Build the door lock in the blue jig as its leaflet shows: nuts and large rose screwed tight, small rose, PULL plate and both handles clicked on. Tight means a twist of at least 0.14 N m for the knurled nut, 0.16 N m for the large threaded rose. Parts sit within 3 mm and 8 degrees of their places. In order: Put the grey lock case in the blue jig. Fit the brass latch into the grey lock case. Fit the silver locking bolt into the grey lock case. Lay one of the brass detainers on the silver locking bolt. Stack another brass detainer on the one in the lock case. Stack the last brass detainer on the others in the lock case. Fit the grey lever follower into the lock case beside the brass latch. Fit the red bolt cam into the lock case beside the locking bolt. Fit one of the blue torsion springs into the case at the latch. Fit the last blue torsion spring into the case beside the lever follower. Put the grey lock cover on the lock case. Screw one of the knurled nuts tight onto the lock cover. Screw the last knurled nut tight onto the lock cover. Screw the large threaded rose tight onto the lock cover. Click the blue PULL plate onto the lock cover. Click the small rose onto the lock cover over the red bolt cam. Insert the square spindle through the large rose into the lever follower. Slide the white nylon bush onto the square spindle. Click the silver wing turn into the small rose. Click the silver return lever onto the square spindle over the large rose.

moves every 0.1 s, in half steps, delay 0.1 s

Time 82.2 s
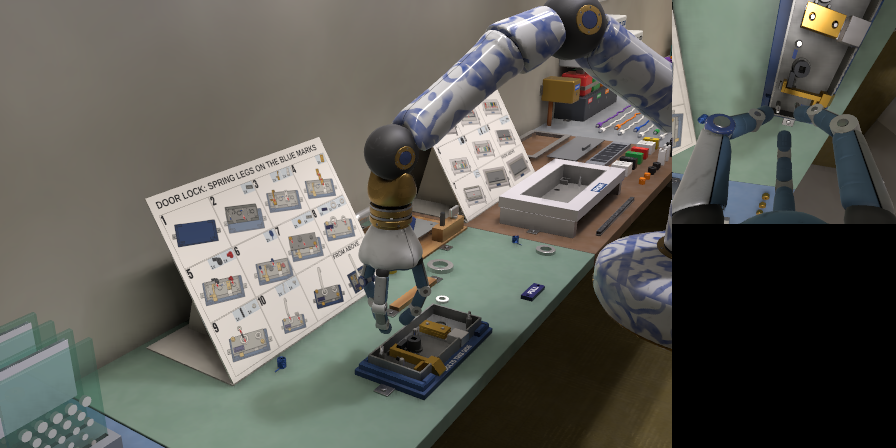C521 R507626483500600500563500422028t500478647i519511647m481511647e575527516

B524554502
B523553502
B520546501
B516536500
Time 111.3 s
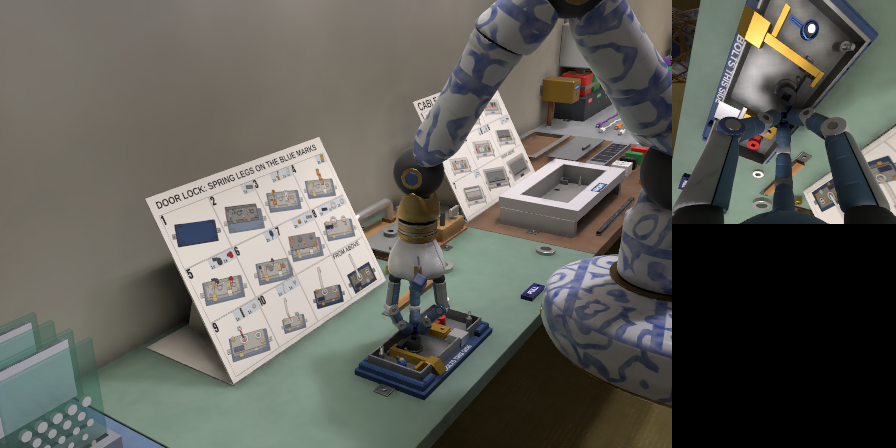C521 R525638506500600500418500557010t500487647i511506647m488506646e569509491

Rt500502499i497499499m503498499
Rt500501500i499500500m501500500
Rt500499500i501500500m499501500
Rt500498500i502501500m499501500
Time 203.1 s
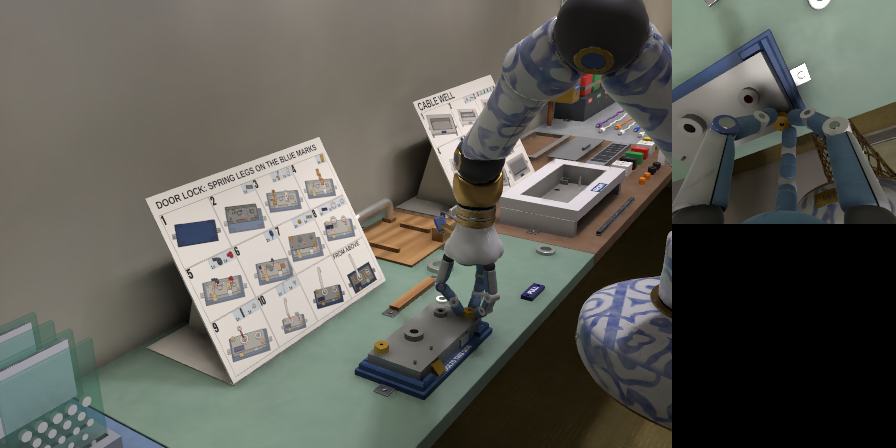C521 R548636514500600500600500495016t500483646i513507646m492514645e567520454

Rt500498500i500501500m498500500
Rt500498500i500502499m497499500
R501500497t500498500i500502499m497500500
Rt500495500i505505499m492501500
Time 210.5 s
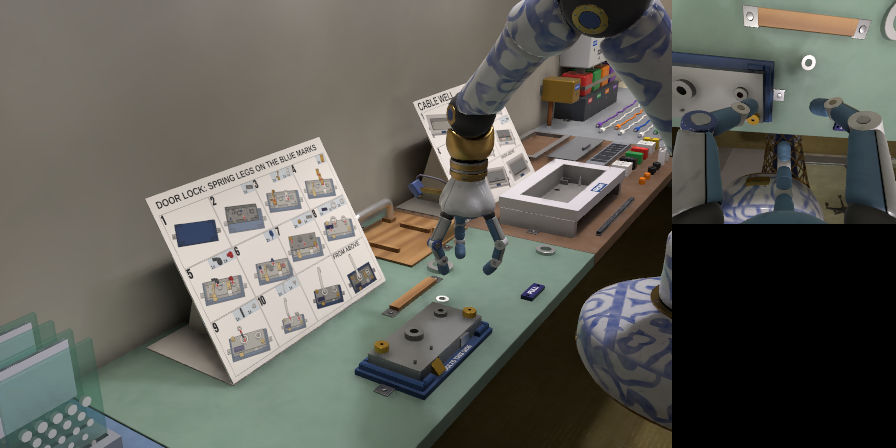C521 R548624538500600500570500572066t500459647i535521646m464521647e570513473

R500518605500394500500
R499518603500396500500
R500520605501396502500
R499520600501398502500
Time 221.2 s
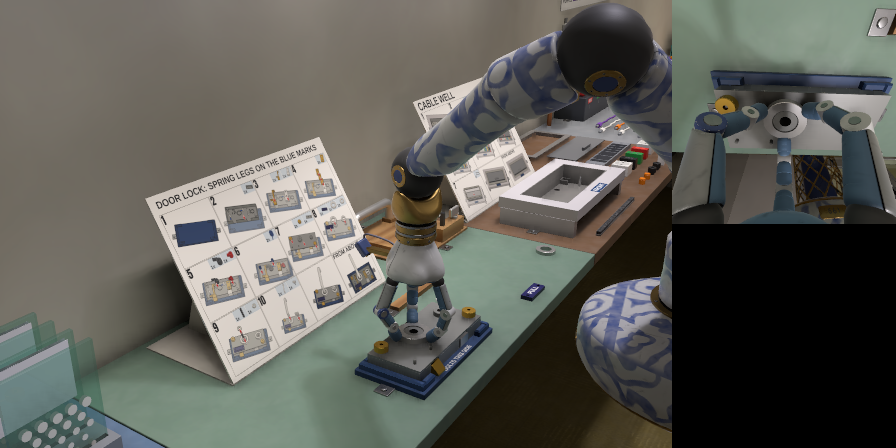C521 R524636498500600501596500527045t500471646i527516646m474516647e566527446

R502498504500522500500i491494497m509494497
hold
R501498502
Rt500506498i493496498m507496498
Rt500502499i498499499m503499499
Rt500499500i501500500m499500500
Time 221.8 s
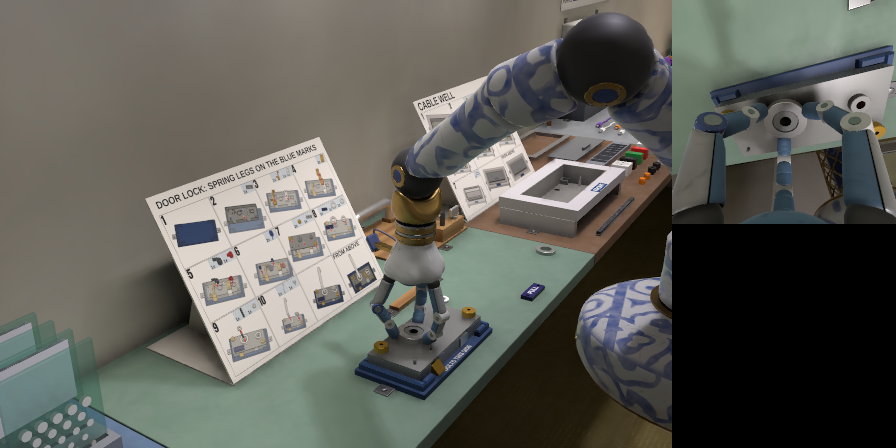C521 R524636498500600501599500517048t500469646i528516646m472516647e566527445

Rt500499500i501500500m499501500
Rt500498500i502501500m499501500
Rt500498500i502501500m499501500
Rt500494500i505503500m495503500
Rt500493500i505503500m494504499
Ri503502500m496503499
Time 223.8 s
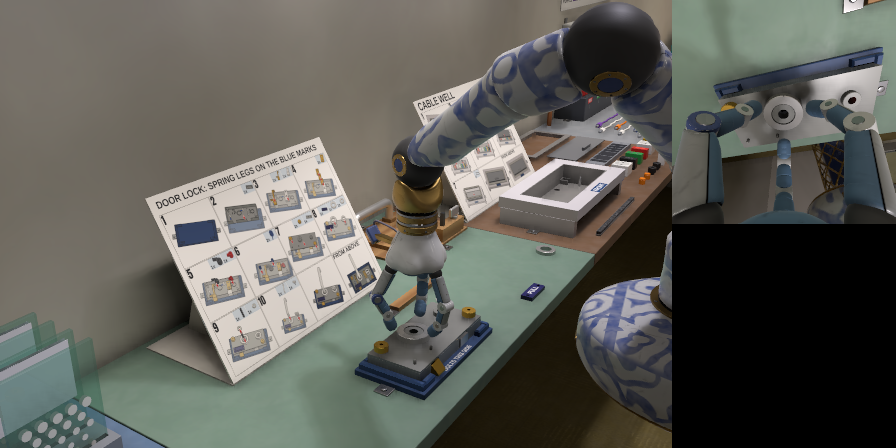C521 R524632498500600500592500540044t500471647i526515647m474515647e568524447

R501498502500398500500t500502500i496497499m504498499
R500498500500396500500t500506498i491495497m508495497
R500498500500396500500t500501500i499499500m501499500
R500500500500396500500t500504499i496497499m504498499
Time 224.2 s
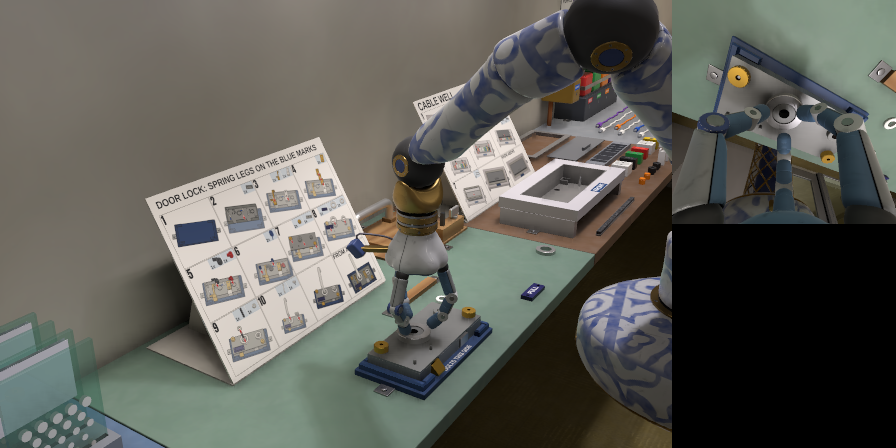C521 R524632498500600500537500593031t500475646i520511646m480512646e569519454

R500500500500394500500t500499501i501501501m499501501e508480532
R501498502500394500500t500501500i498499500m501499500
R501500502500394500500t500504499i495497498m505497498
R500500500500394500500t500501500i499500500m500500501
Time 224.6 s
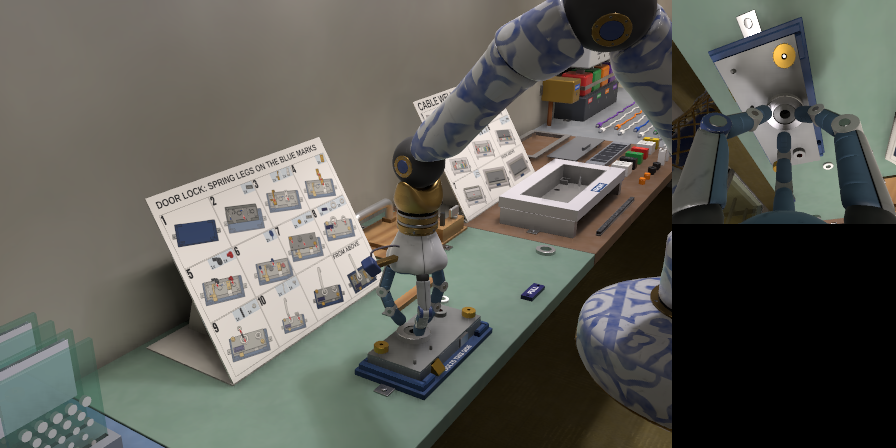C521 R524632498500600500468500595028t500477646i518510646m481511645e571514462

R500498500500396500500t500499501i503502501m498501501
R500498500500396500500e507488530
R500500500500396500500
R500500500500396500500
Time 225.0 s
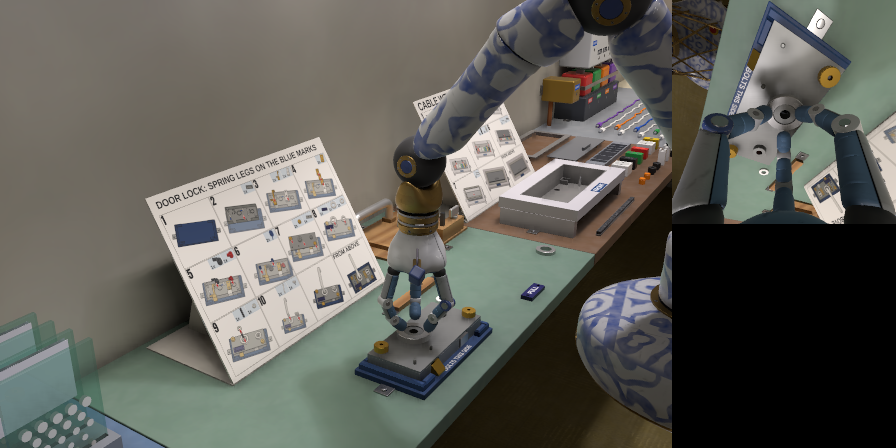C521 R524632498500600500410500544031t500476647i520512646m480512646e573511469

R500498500500394500500
R501500502501396497500
R500500500502396499500
R500500500500394500500e505496527
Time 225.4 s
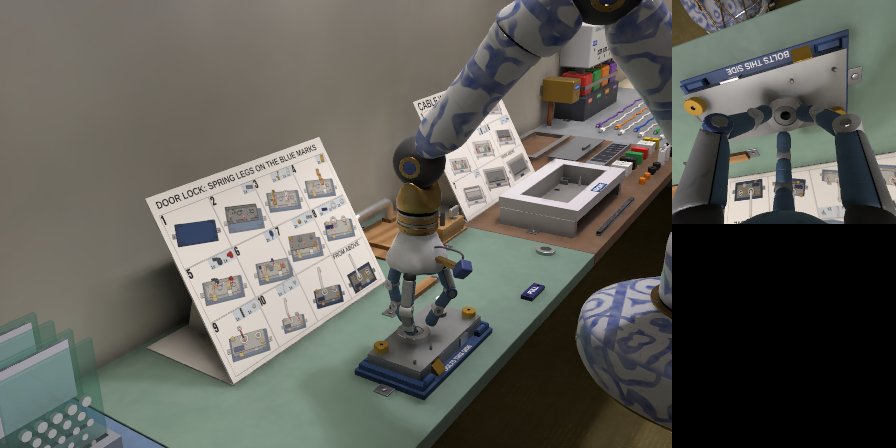C521 R524632498500600501406500466032t500476647i521512646m479512646e574509476

R501500502499394498500
R500500500499394498500
R500498500500396500500
R500498500500396500500
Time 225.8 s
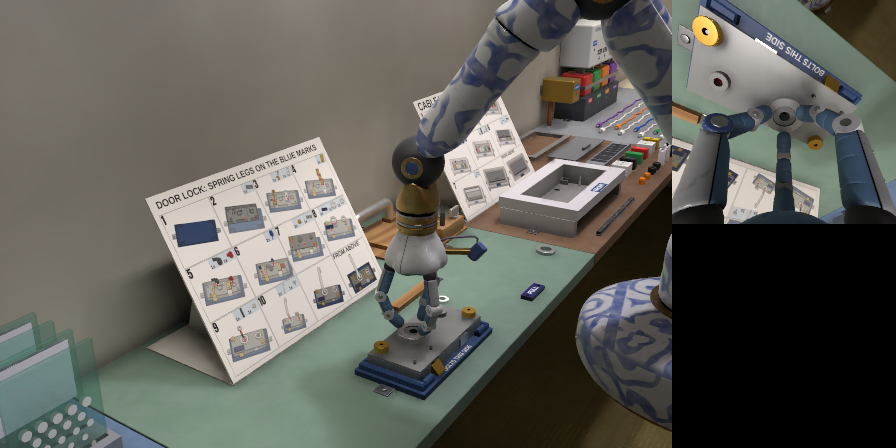C521 R524632498500600500459500409032t500476647i521512646m479512646e575508483

R500500500500396500500
R500500500500394500500
R500500500500394500500e506500524
R500500500500394500500
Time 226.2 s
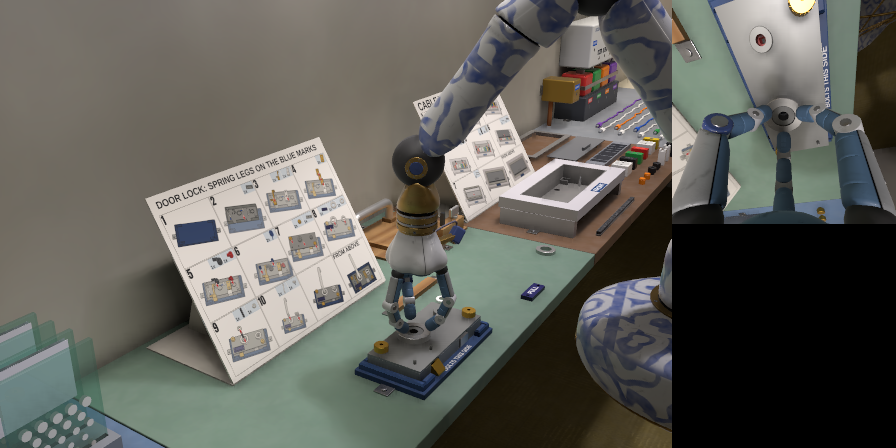C521 R524632498500600500546500411032t500476647i521512646m479512646e577508489

R500500500500396500500
R501502502500402500500
R502512499500438500500
R500520500500486500500
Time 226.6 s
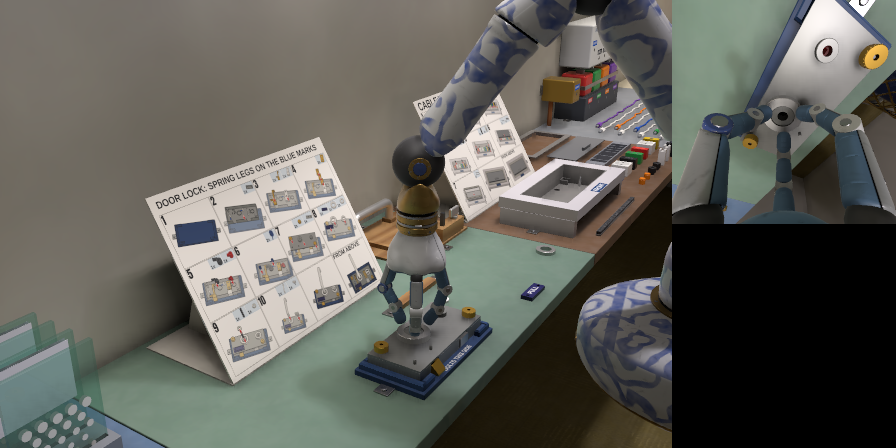C521 R524633498500600500586500449032t500476647i521512646m479512646e577509495

R500514500500542500500
R502512499500586500500e488502473
R502512499500604500500m499499501e486504466
R501512502499608498500e486506466
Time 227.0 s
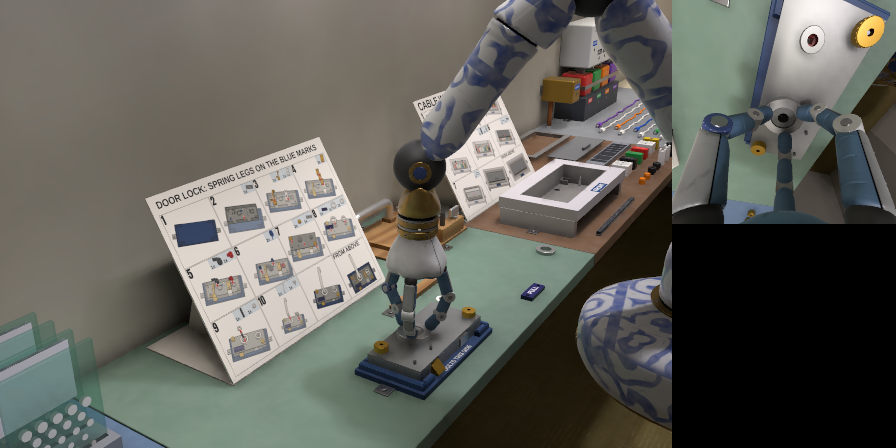C521 R524634498499600501543501409032t500477646i521513647m480513646e576509490

R501512502497608499500t500499501e486506469
R501512502499610498500m499498502
R503512501499610498500i499499500m498498502
R503512501499608498500t500497502i499498500
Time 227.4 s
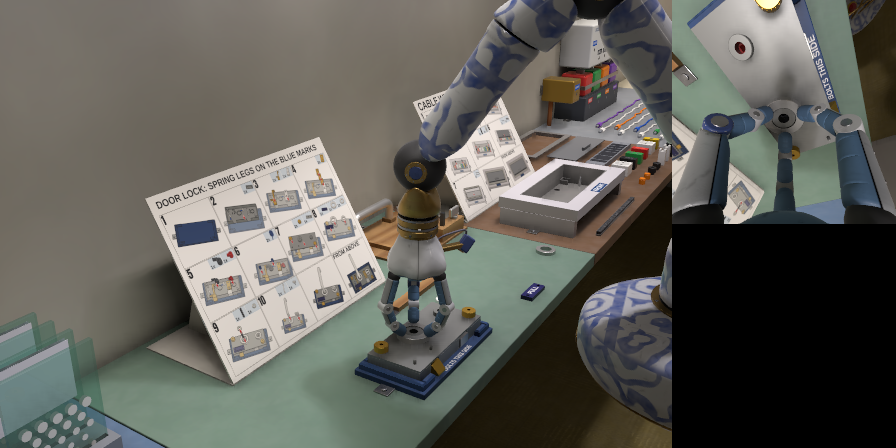C521 R524634498499600500465500406032t500477646i521513647m480513646e575509484

R503512501499610498500
R501512502499610498500m498497501
R501512502499610498500
R503512501497608499500t500496501i499499499m497497501e485514465
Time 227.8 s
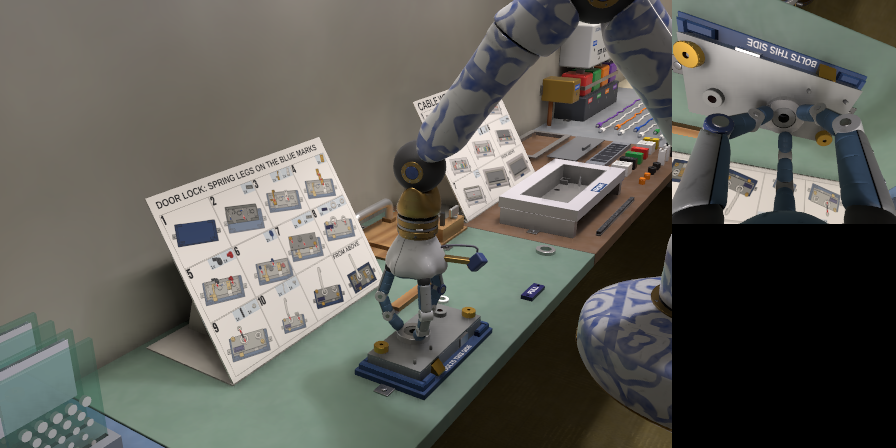C521 R524634498499600501413500451032t500477646i522512647m480513647e573510477

R503512501497608499500m497496501
R503512501499610498500
R504512503499610498500t500496502i498499499m497496501
R504512503500608500500m496496501
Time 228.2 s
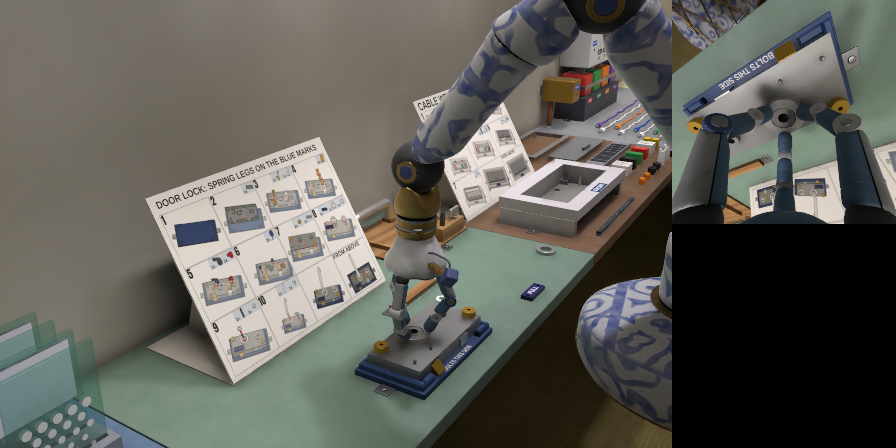C521 R524634498500600500404500528032t500477646i522512647m480513646e572512469

R504512500498610501500t500496502
R504510500498610501500t500495502e486520462
R503510501500608500500m495496502
R502510499500608500500i497499499
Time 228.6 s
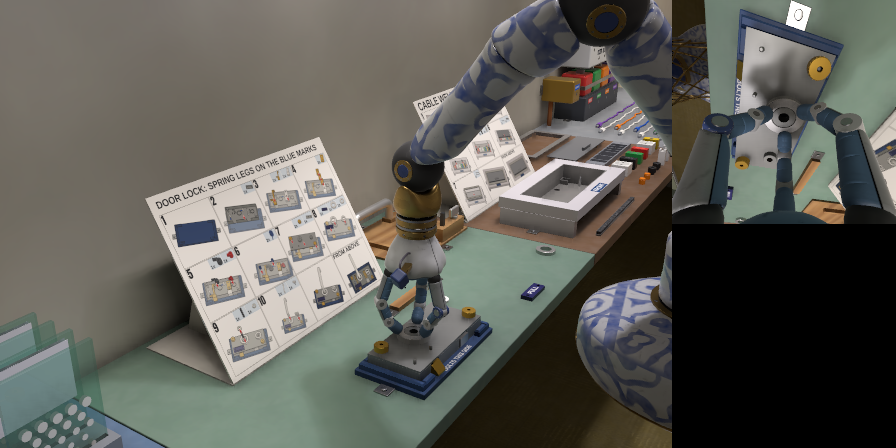C521 R524634498500600500462500593031t500477646i522512647m480511646e570515462

R504510498500608500500t500495502i496499499
R504510498500608500500
R503510496500608500500m494499501e487528459
R503510496500610500500e488532457
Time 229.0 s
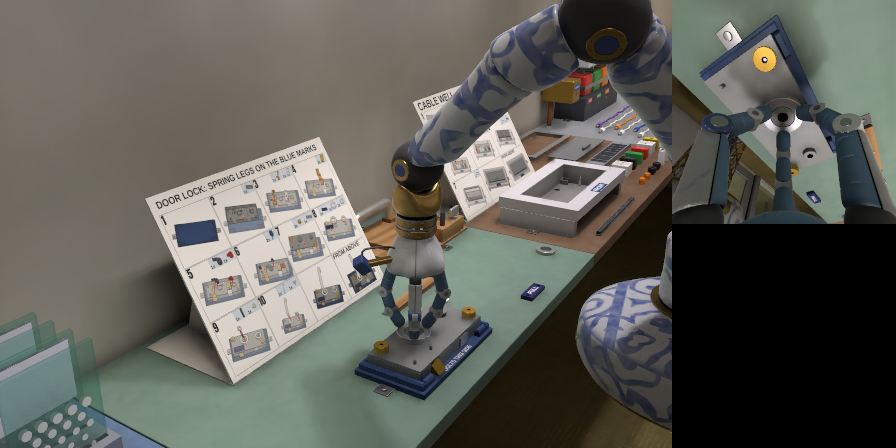C521 R524634499500600500531500595030t500476647i519511646m481510646e568520454

R501510497500608500500i501500501m493500502e490532460
R501510497500608500500i502501501
R499510498502608499500m494501502
R499510498502600499500m494502502
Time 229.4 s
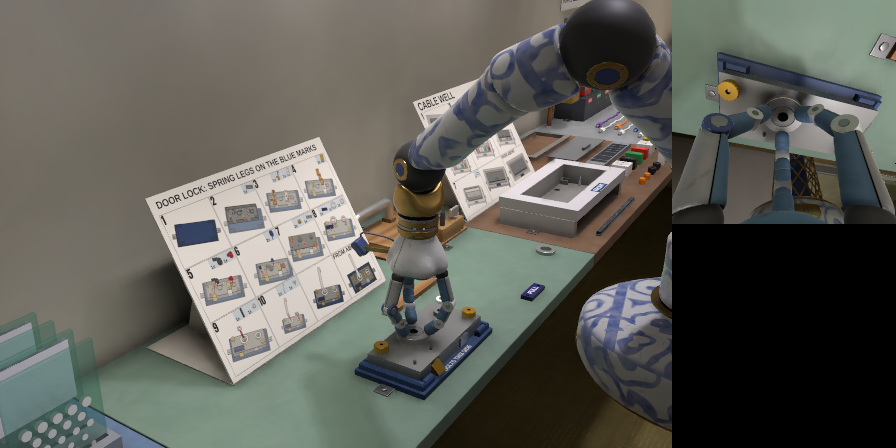C521 R524634498500600500593500537031t500475647i519511646m479509646e567525447

R499510498502564499500i502501500
R499510498500526500500i502501500m495503502
Rt500497501m495504502
Rm495505502
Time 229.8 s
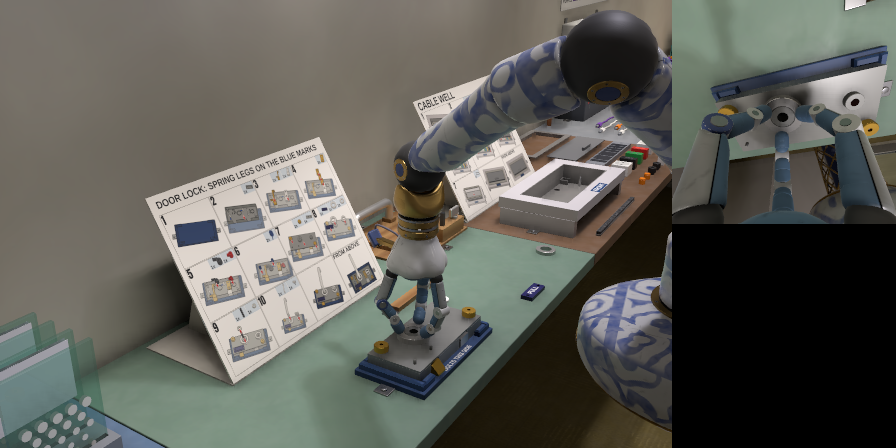C521 R524634498499600500598501518031t500476647i520512646m479509646e566527445

R499508498
R500498500i501500501m495505503
R500490500502494499500m495506503
R499490498502456499500t500499501e506488503
R499494498500416500500t500502499m502501499e506478520
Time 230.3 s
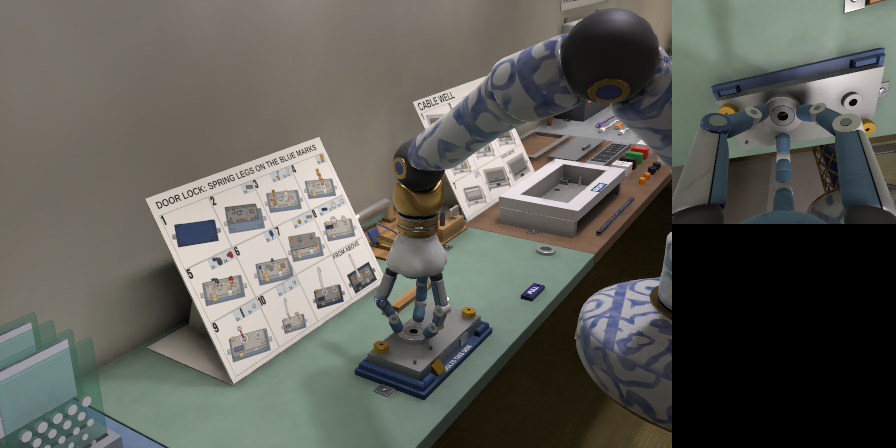C521 R524633498500600500595500531038t500473648i521512647m475515649e567526445

R498498501500396500500t500503499i499500500m504498498
R501498502500394500500m504497498
R500498500500394500500
R500500500500394500500e508478532
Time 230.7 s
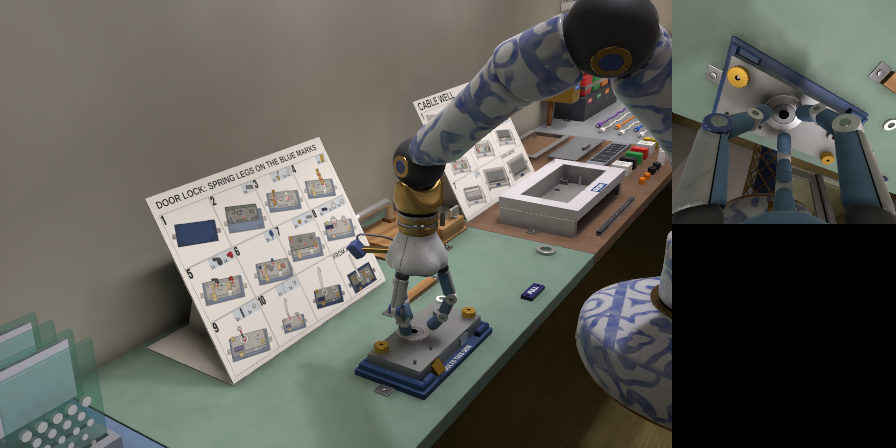C521 R524633498500600500536500593033t500476647i521512647m479512647e569519453

R500500500500392500500
R500500500500392500500
R501498502500392500500
R501500502502392499500
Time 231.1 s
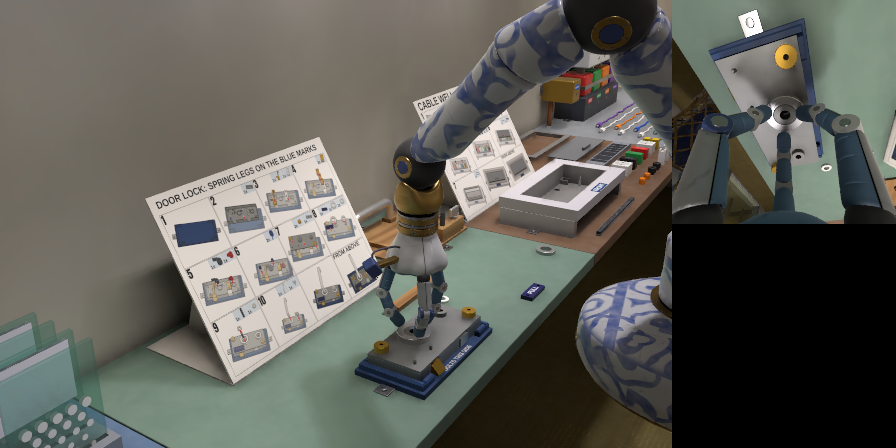C521 R524633498500600500456500590033t500476647i521512647m479512647e571515461

R500500500502394499500e507488530
R500500500499394498500
R500500500499392498500
R500498500500392500500
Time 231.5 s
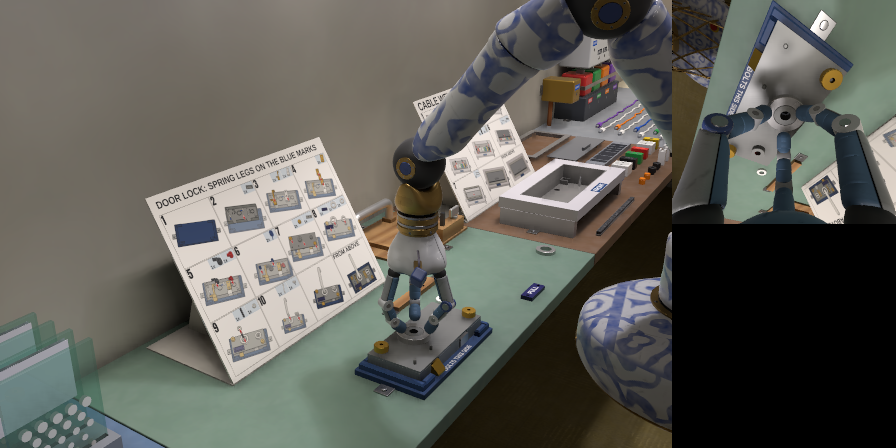C521 R524633498500600500408500539033t500476647i521512647m479512647e572512468

R500498500500396500500e506490528
R500502500500402500500
R500518500500438500500
R501528502500486500500
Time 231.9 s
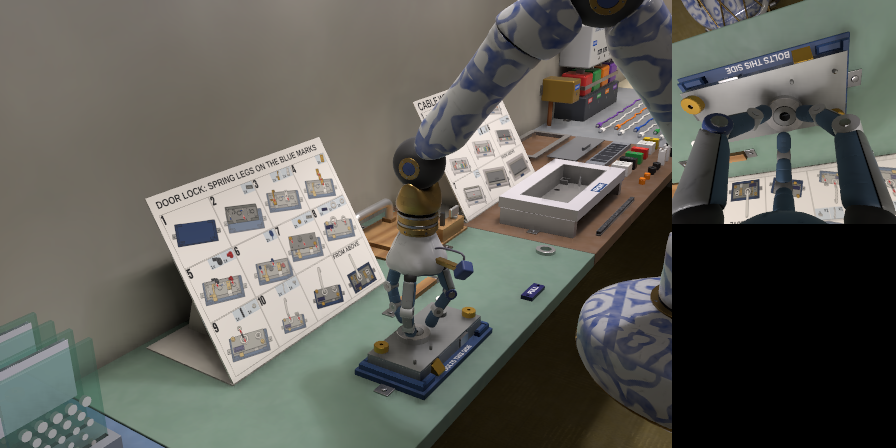C521 R524634498499600500403499474032t500476647i520512646m479511646e573511474

R500522500500542500500
R503520501499586498500
R502520499499606498500i500501501
R502520499499610498500e480524459
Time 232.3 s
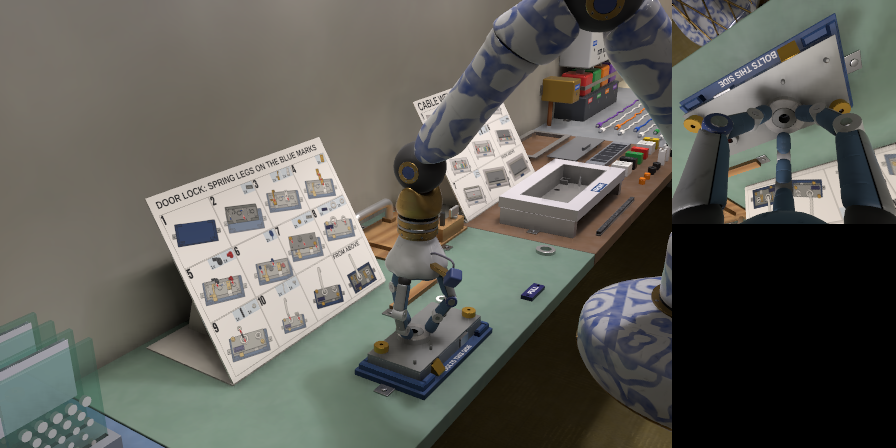C521 R524634498499600500403499524032t500476647i521511646m479512646e572512470

R502520499499610498500t500501500m500501501
R502520499499610498500t500504498i496499499m504498499
R502518499499610498500t500508497i492496497m508496497
R502518499499610498500i491496497
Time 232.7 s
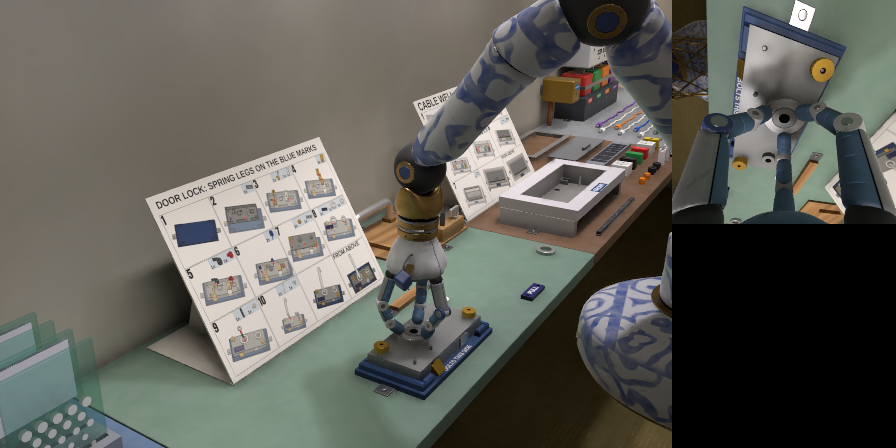C521 R525635498500600500459500591027t500477645i519510644m483511644e570515462

R500518500499612498500m506495498e482532458
R495514503500612500500e483534455
R495514503502612499500
R500514504502612499500
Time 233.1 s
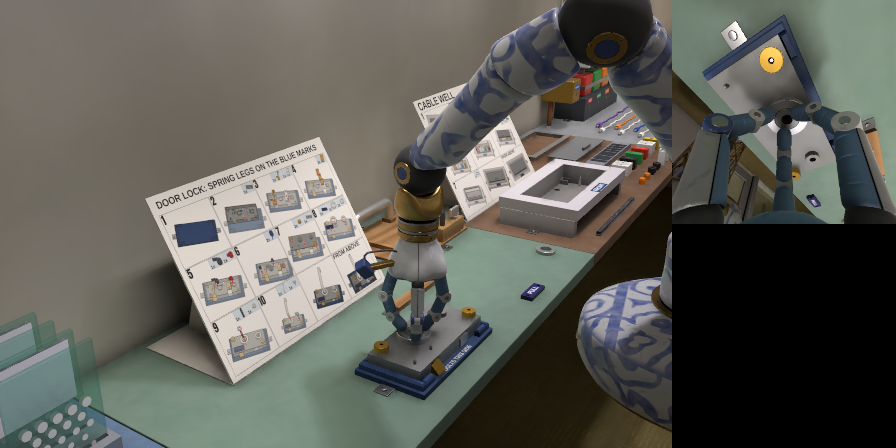C521 R524635498499600499528501596021t500480644i520504643m487508642e568520454

R501514506502612499500
R501514506504612498500
R502512508503612496500i492508500m499500501e484540458
R505512509501606497500t500501500i494510501m497501502e485540463
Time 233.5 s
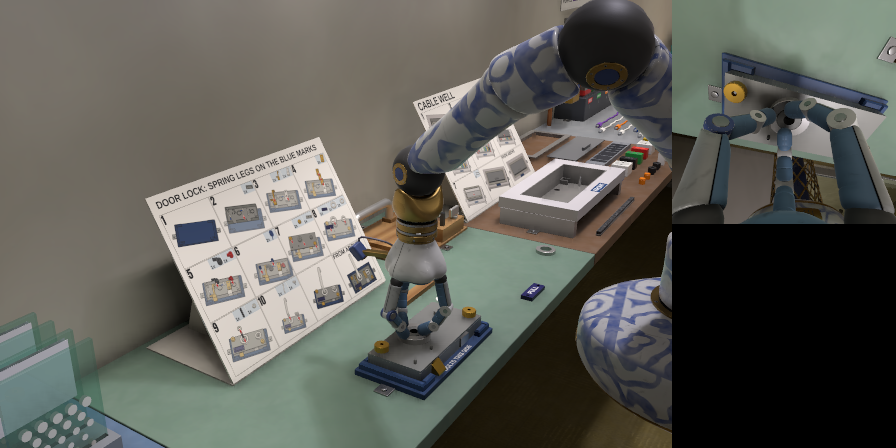C521 R523635497499600499589501546019t500482644i520496642m488508642e566526447

R507512508501568497500t500499501i496513503m495502503
R509512509503528496500t500494503i505513505m490504505
Rt500494503i506517506m488504505
Rt500494503i508516506m487505506
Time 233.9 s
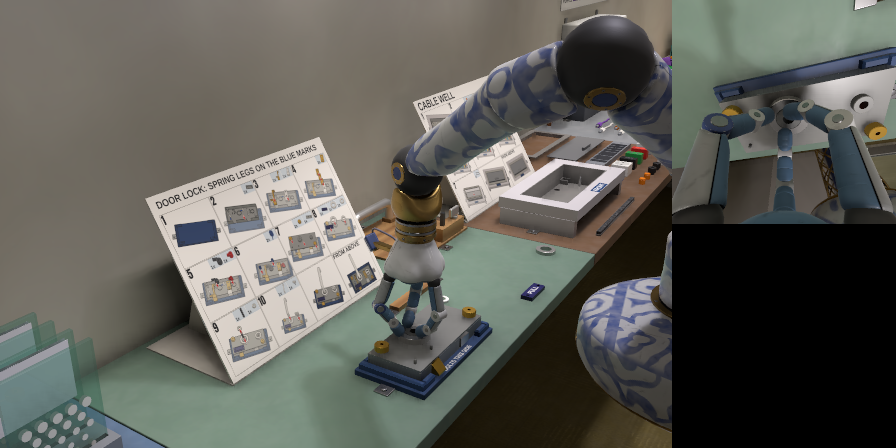C521 R524635498499600499598501519023t500477645i518502643m485509643e566528444

R503512505t500496503i509515506m489506505
R503500505i509516506m488506506
R502488504i508517505m488507505
R501480502i505512503m490507504
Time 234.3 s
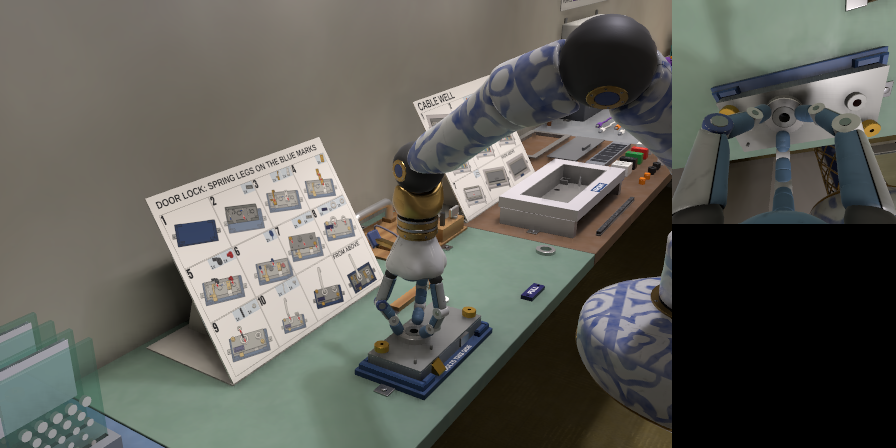C521 R524633499500600500598500518042t500473648i525519648m474513649e566527444

R500476500t500502499i499501500m498503501
R500484500i496492498m505498498
R500494500i496491498m507497497
Rt500501499m505497498
